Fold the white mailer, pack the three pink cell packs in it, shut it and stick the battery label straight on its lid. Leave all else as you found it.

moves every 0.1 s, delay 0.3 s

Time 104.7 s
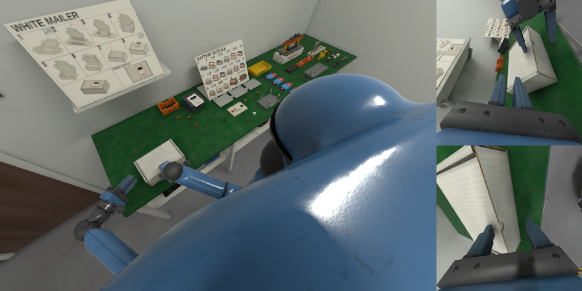C559 R430683315456585530556552435068e531649274 L400664302533524591518593469019e449649206

R521482547501498502500
R521489552501498503500
R520492553502498504500
R519493554503499504500
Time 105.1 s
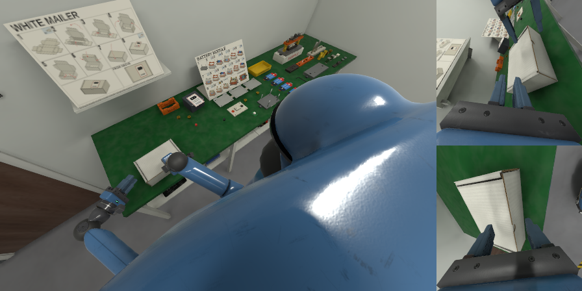C559 R437674323455585528557551436065e532649274 L400664302533524591518593469019e449649206

R520492554504500504500
R521493554504500504500
R521492554505500504500
R521492554506501504500
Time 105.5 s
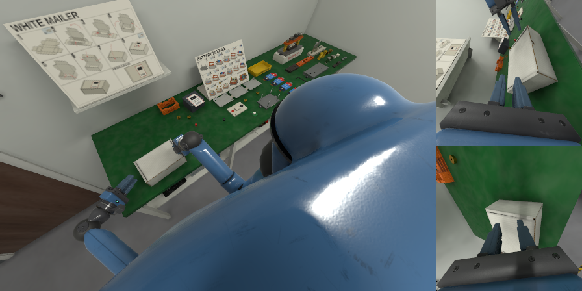C559 R445670346450581529555556439035e529649277 L400664302533524591518593469019e449649206

R520493554506502504500
R520493554506502503500
R521492555507503503500
R521492555508503504500
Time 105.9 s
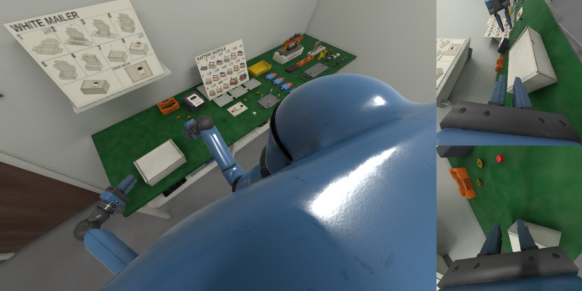C559 R455666370445576535552564443035e527648285 L400664302533524591518593469019e449649206

R521492555508504503500
R521492555509505503500
R521492554509505502500
R519495555510506502500
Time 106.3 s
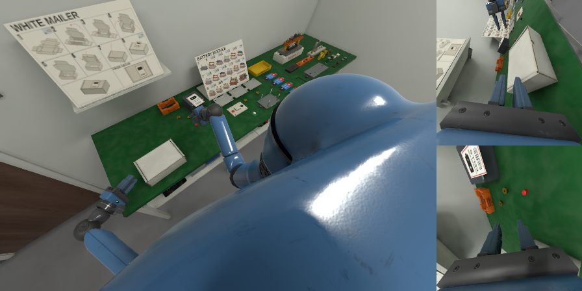C559 R465663398442568545545573449035e525644300 L400665302533524591518593469019e449649206

R515500554510506502500
R505512543506504501500
R495521529
R493516514
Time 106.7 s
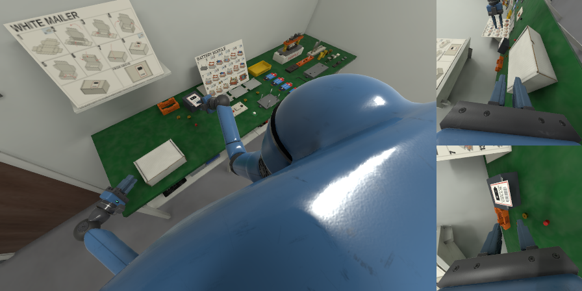C559 R474660422444558558539581456035e525639313 L400664302533524591518593469019e449649206

hold
hold
hold
hold
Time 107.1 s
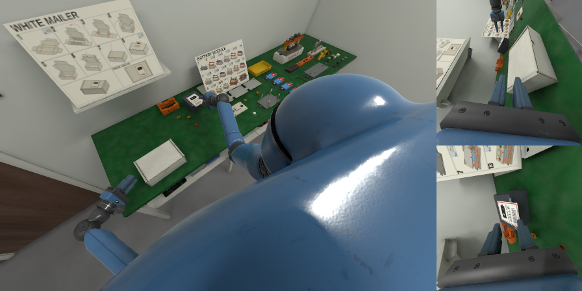C559 R474666433444556561537583458035e524636319 L400665302533524591518593469019e449649206

hold
hold
hold
R499500499
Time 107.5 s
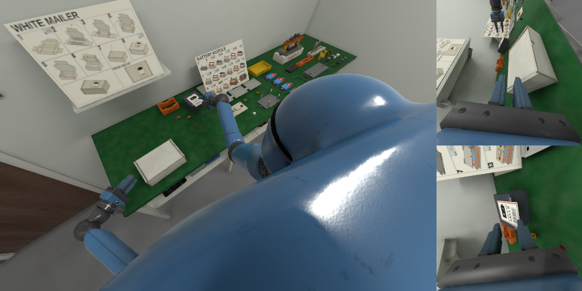C559 R473666433445556562537583458035e524636319 L400664302533524591518593469019e449649206

hold
R500500500
hold
R499506502502500501500
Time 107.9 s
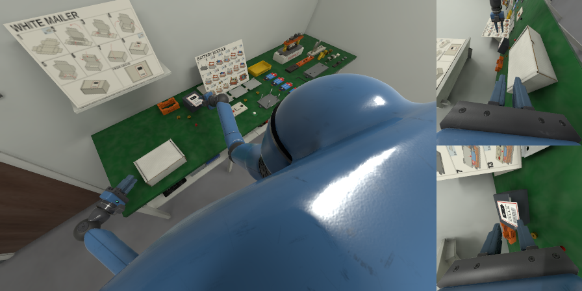C559 R473667433445556562537583458035e524636319 L400665302533524591518593469019e449649206

R496517506504500503500
R494522507505500505500
R495520507505500505500
R495515507504500503500
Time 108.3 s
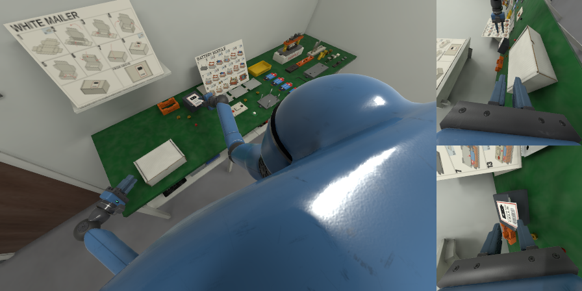C559 R473669434444554563536584460035e524636319 L400664302533524591518593469019e449649206

R493508509
R491504509
R493502507
R496501504
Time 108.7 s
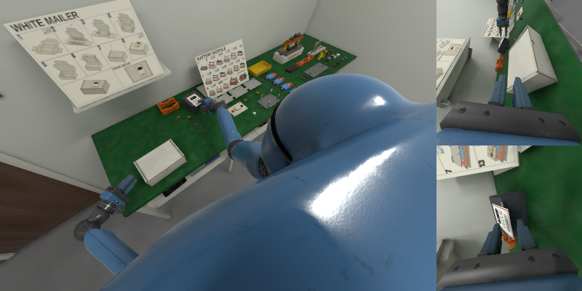C559 R470677437441547566531588465035e523634321 L400665302533524591518593469019e449649206

hold
hold
hold
hold
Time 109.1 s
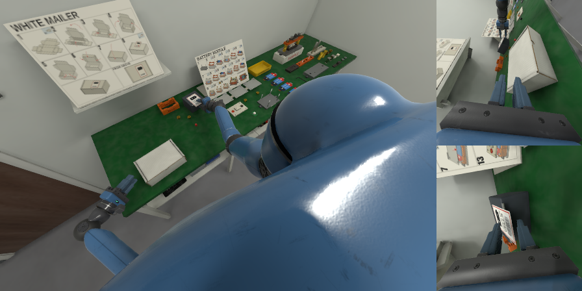C559 R467678440441547566531588465035e521631326 L400665302533524591518593469019e449649206

hold
hold
hold
R501499499500500500466 L500499500500500500481
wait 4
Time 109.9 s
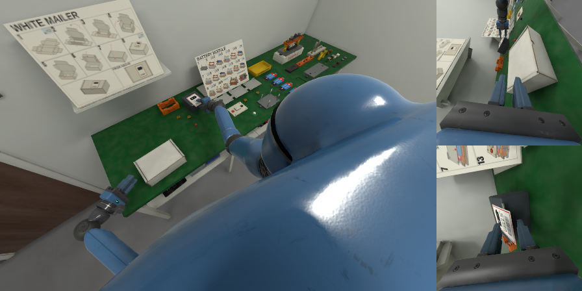C559 R467678440441547566531588465035e521631326 L400664302533524591518593469019e449649206

R500502500
R502499494497500498500 L500500503500504504500
R504484484495499495500 L501498508499511511500
R505473473493499494500 L502495510499516516500
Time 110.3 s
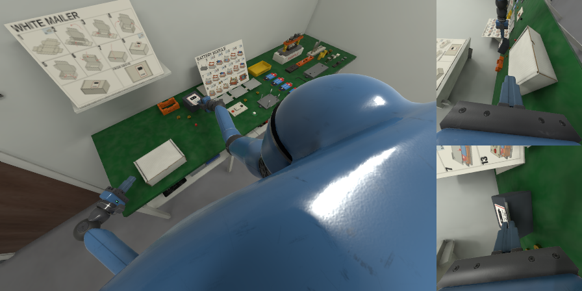C559 R467676440441546566531589466002e521631326 L400664302533524591518593469000e449649207

R498470463494500494500 L502494509499519519500
R490477454495499494500 L501494508498520520500
R484484451496499495500 L500495510498520520500
R482489451497499496500 L500496511498520520500
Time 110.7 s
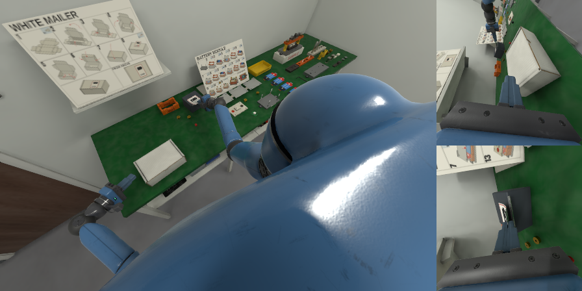C559 R469670433443552563535585461000e522635318 L400663304541530586500594467000e443649209

R482491451498500497500 L500497511498520520500
R482490451499500497500 L500497510498520520500
R482490450500500498500 L500497510498520520500
R481492449501501499500 L500498510498520520500
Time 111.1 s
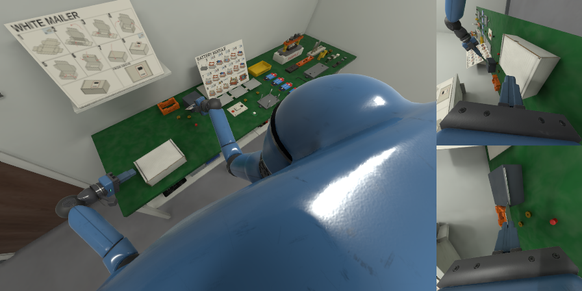C559 R463662413447560559542580457000e522642305 L401661309554547570462588470000e432646220

R481494450502501499500 L500499511499520520500
R481495451503501500500 L499499511499520520500
R481497451504501501500 L499499512499520520500
R481498451504500503500 L499500512499519520500
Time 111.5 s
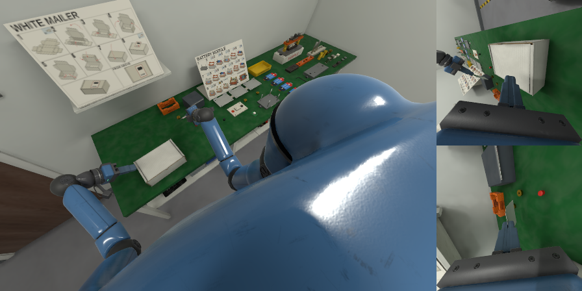C559 R454658389450562561544578456000e524647288 L401660314555568549427568488000e423640232

R481499451505500504500 L499501512500518521500
R481500450505501505500 L499501512500518522500
R481501451505500506500 L499501513500519522500
R481503452506499507500 L499502513499520521500
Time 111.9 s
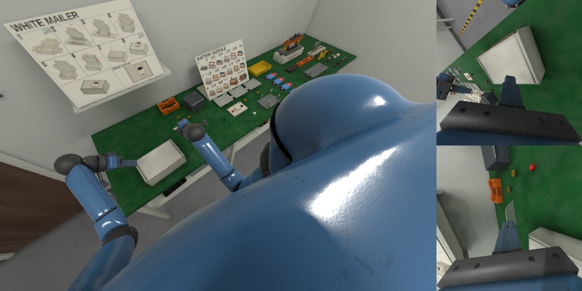C559 R447657370450558564542581460000e529649278 L400661319546582535412546509000e422637240

R481504452506499509500 L499502513497520520500
R481504452505499510500 L499502513496520520500
R483503457504499509500 L499502514496520519500
R487503467504499507500 L499502514497520519500
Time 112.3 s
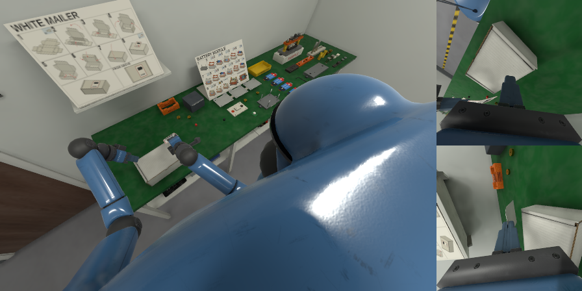C559 R438657348446548569535588467000e538649271 L400661324526594524408516536000e424634247

R493502483502499504500 L498501514498520520500
L498500513498518518500
L500500507499510510500
hold
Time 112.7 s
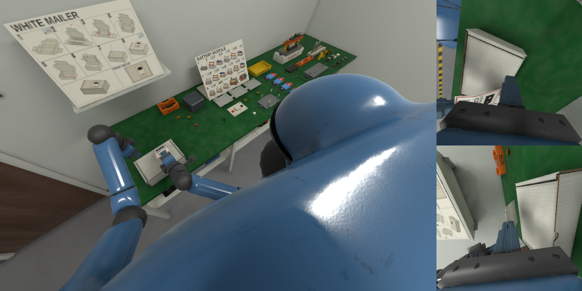C559 R431658330440535572524594474000e544649271 L399662330503599514422493562000e428632254

R499499500
hold
hold
hold
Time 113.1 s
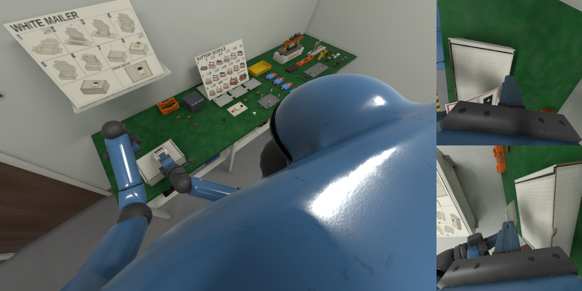C559 R430659329439534571523594474000e544649271 L399662334488598513436482575000e432631255

R501500500
hold
L500500499
hold
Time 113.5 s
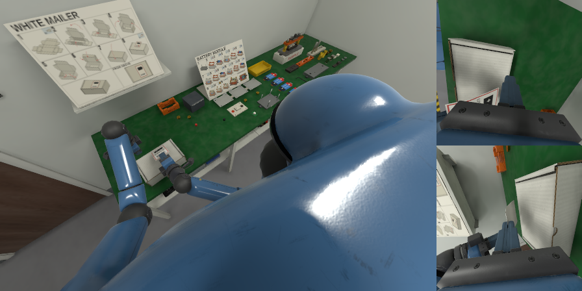C559 R430659329439534571523594474000e544649271 L399663334489598513436482574000e432631255

hold
R498515500 L513505511
R497529499500500501500 L527511523
R498531500 L532514527500501500500
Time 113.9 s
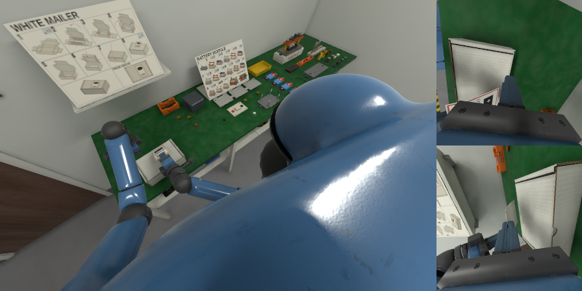C559 R430659329439534571523594474000e544649271 L399663334489598513436482574000e432632255

R500525500 L529515525
R500514500 L520521518
L511526510
L504522503
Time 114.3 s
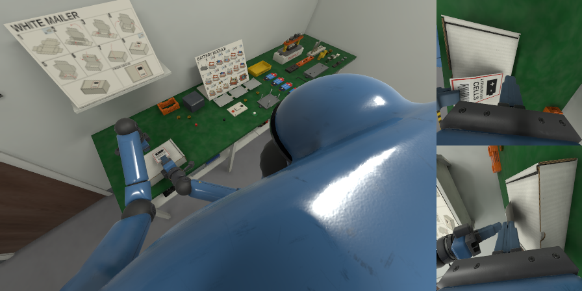C559 R429670329439534571522594474000e544649271 L409668343489598513436483575000e436629261

L501515500
L500508500
hold
R501500499
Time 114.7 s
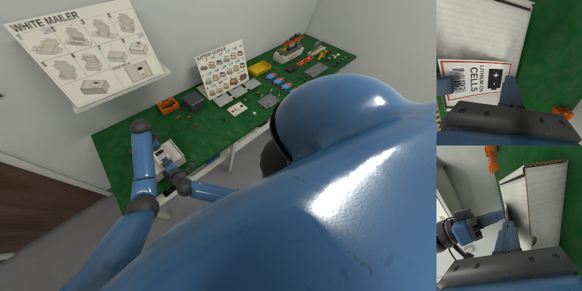C559 R429672329439534571522594474000e544649271 L414677347489598513436483575000e438628261

hold
R501499499500500500512
hold
hold
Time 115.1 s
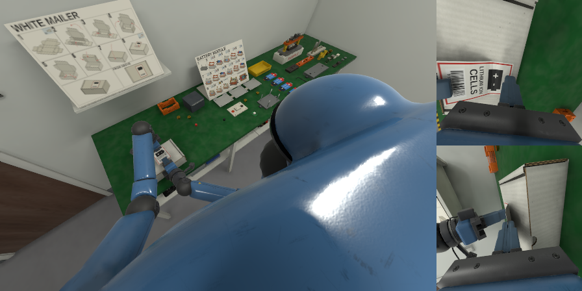C559 R429672329439534571522594474000e543649271 L414678347489598513436483575000e438628261

hold
hold
hold
R501499499
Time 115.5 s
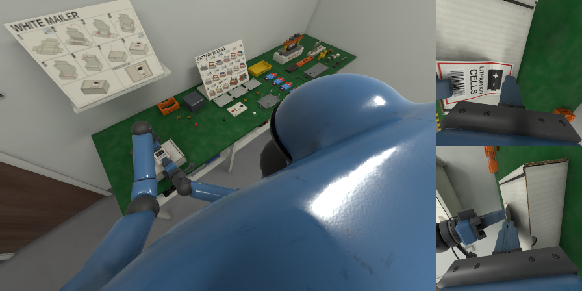C559 R429672329439534571522594474001e544649271 L414678347489598513436483575000e438628261

R507496492
R514492483 L501501500
R518490480 L503495497
R517490481 L506489493
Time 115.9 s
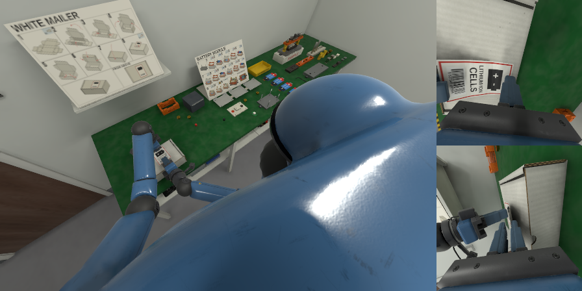C559 R430672328439534571522594474013e544649271 L414678347489598514436482575000e438628262

R510493488 L513490485
R503497496 L519498478
L514508482
L506513491
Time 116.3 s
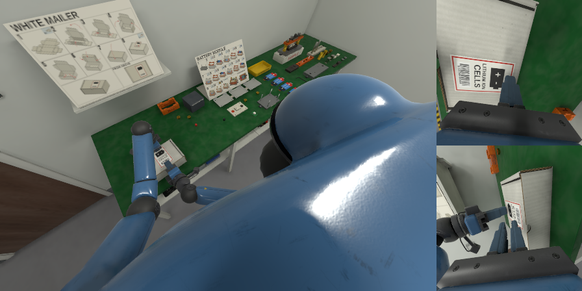C559 R437668320439534571522594474013e552647271 L415676345489598514436482575000e439629260

L502510498
L502503499
L503495497
L507489493
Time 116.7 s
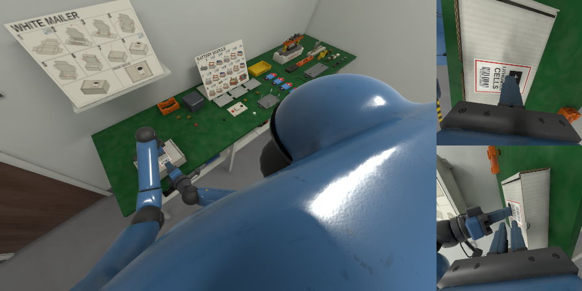C559 R437667319439534571522594474013e553647272 L421678339489598514436482575000e442635253

L514490485
L519498477
L515508482
L507513491
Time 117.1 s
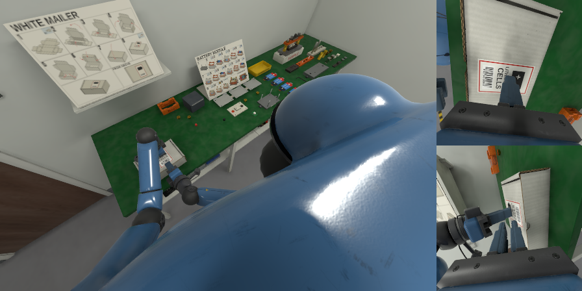C559 R437667319439534571522594474013e553647271 L422676337489598514436482575000e442636252

L502510497
hold
hold
hold
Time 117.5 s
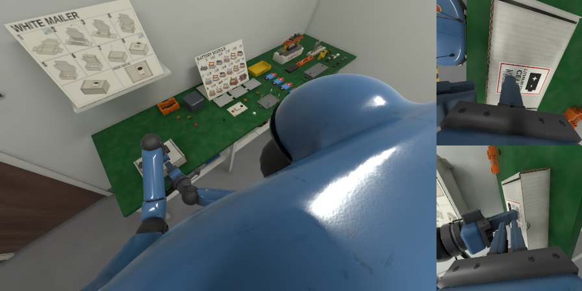C559 R437667319439534571522594474013e553647272 L428678330489598514436482575000e445640245

R517482508500500500528 L492483494500500500540
R534464516 L484466485
R539459517 L475467477
R534463515 L469478470501500501500
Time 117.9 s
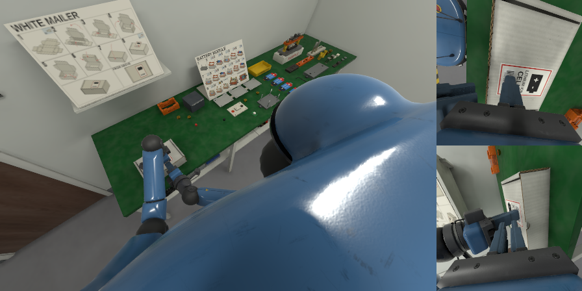C559 R438666320439534571522594474013e553647272 L428678329489598513436482575000e445640245

R520478509 L464485466503500501500
R506493503 L462490466504500502500
L461492466504500503500
L463492467504500503500
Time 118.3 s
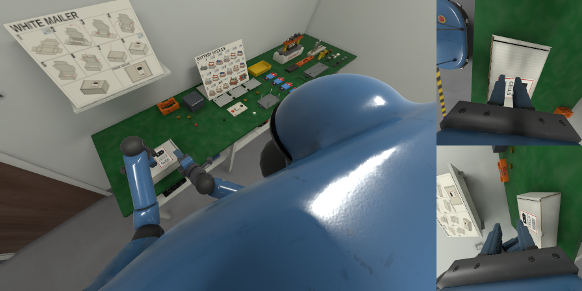C559 R453650327438534571522594474040e565643265 L416666318488598515436480575028e441641241

R500500500 L466492469503500503500
L470492472502500503500
L482495483
L494499495
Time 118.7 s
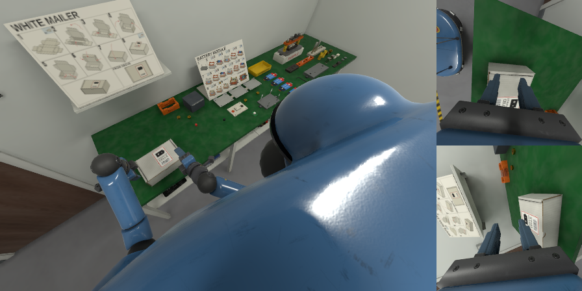C559 R454650327439534571522594474041e566643264 L400662304485596522437473573040e440645230

hold
hold
hold
hold
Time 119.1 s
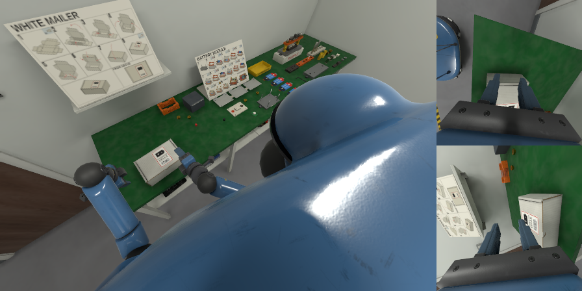C559 R454650327439534571522594474041e566643264 L393660298483596523438471573040e438646226

hold
hold
L500499500
hold
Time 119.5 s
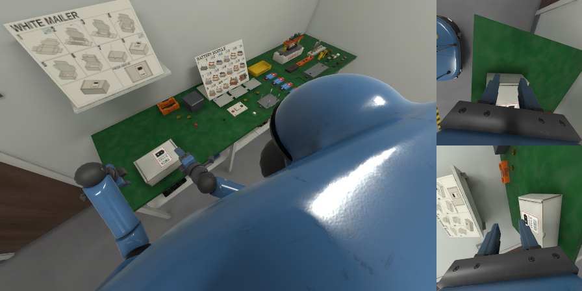C559 R454650327439534571522594474041e566643264 L393660298483596523438471573040e438646226

hold
hold
hold
hold
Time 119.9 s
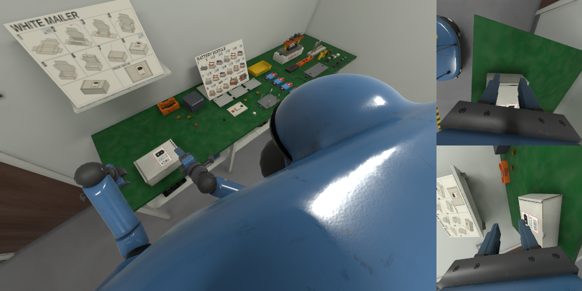C559 R454650327439534571522594474041e566643264 L393660298483596523438471573040e438646226

hold
hold
hold
hold
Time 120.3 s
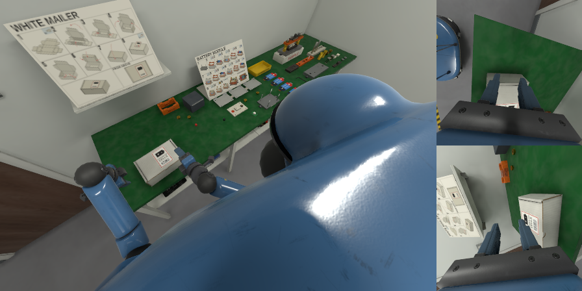C559 R454650327439534571522594474041e566643264 L393660298483596523438471573040e438646226

done
